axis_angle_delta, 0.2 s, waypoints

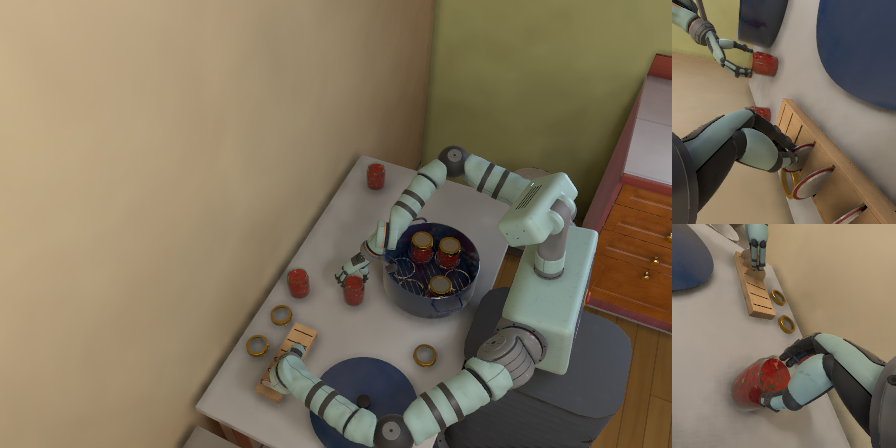R 545 56 928, 0 0 -100, 80 60 0, 51, tips 13 9 105, 18 73 105, 4 73 105. L 608 352 900, 49 1 -87, -1 100 0, 0, tips 13 -32 105, 18 -44 106, 4 -44 106. Base. Camera 105 937 2345, 32 -57 -76, -90 -44 -4

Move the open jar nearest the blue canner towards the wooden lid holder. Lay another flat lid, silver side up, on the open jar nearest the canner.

right position: 0.0 0.0 -0.2; rotation: -0.80 -0.37 0.47 0.1; gripper: 3.6; thumb: 0.1 2.0 -0.3; index: -0.1 -1.3 -0.1; middle: 0.0 -0.6 -0.1
left position: 0.0 0.1 -0.1; rotation: 0.68 0.43 0.59 0.1; thumb: 0.1 -0.6 -0.2; index: -0.1 0.3 -0.2; middle: 0.0 0.4 -0.1
base: 0.0 0.0 0.0
